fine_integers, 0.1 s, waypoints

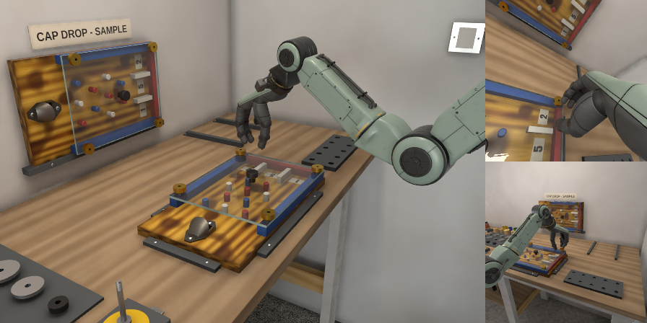R 656 327 95, -1 -1 -100, 94 33 -1, 36, tips 19 29 148, 30 84 150, 8 84 150, -13 48 80. Base. Camera -285 685 455, 87 -30 -39, -33 -95 0
65564,32714,9471,18150,25634,-156,3607,1919,2871,14802,3034,8393,14961,837,8382,14961,-1335,4819,7955,0,0,0

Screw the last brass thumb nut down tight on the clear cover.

68563,35277,8471,17552,25973,12,3703,1938,2871,14799,3055,8445,14959,840,8387,14958,-1338,4870,7904,-4,0,-9
